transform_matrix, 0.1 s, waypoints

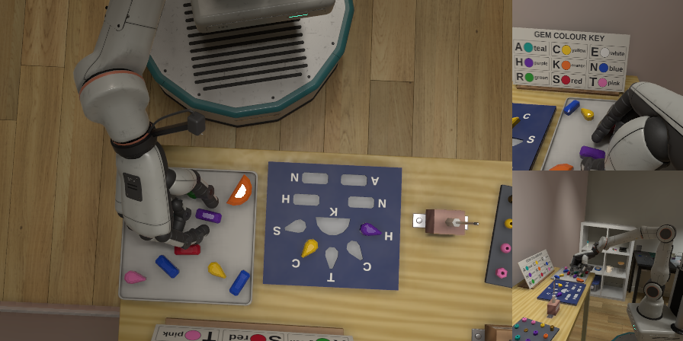R 573 -130 35, 23 46 -86, 90 -43 0, 13, tips 22 41 177, 22 90 178, 9 62 105, -14 57 94, -30 55 84. Base. Camera 579 -42 1011, -7 1 -100, 15 99 0
matrix: 0.368 0.902 0.225 0.573 0.774 -0.431 0.463 -0.130 0.515 0.004 -0.857 0.035; gripper: 0.013; thumb: 0.022 0.041 0.177; index: 0.022 0.090 0.178; middle: 0.009 0.062 0.105; ring: -0.014 0.057 0.094; little: -0.030 0.055 0.084
base: 0.000 0.000 0.000

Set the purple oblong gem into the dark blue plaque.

matrix: 0.361 0.907 0.220 0.573 0.779 -0.422 0.463 -0.130 0.513 0.004 -0.859 0.029; gripper: 0.011; thumb: 0.022 0.045 0.175; index: 0.022 0.086 0.177; middle: 0.009 0.062 0.104; ring: -0.014 0.057 0.092; little: -0.030 0.056 0.083
base: -0.001 0.000 0.000
